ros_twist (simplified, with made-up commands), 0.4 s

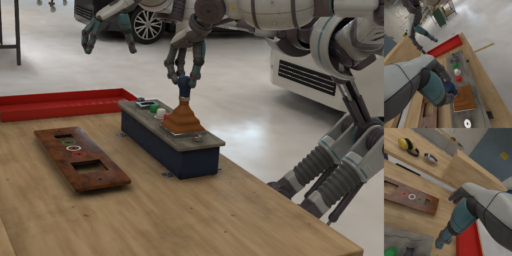R 821 -17 290, 0 0 -100, 100 0 0, 119, tips 21 -14 152, 30 130 154, 6 130 155. L 654 269 257, 0 1 -100, -39 92 1, 36, tips 19 -28 153, 30 -85 155, 5 -84 154. Base. Camera 1106 1714 606, -30 -90 -31, -95 30 6

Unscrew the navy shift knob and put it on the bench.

right_twist: {linear: {x: 0.000, y: 0.000, z: 0.000}, angular: {x: 0.00, y: 0.00, z: 0.00}}
right_gripper: {position: 0.119}
right_thumb: {thumb_x: 0.000, thumb_y: 0.000, thumb_z: 0.000}
right_index: {index_x: 0.000, index_y: 0.000, index_z: 0.000}
right_middle: {middle_x: 0.000, middle_y: 0.000, middle_z: 0.000}
left_twist: {linear: {x: 0.001, y: -0.001, z: 0.003}, angular: {x: 0.01, y: 0.00, z: 1.27}}
left_gripper: {position: 0.021}
left_thumb: {thumb_x: 0.000, thumb_y: 0.000, thumb_z: 0.000}
left_index: {index_x: 0.000, index_y: 0.000, index_z: 0.000}
left_middle: {middle_x: 0.000, middle_y: 0.000, middle_z: 0.000}
cmd_vel: {linear: {x: 0.000, y: 0.000}, angular: {z: 0.000}}
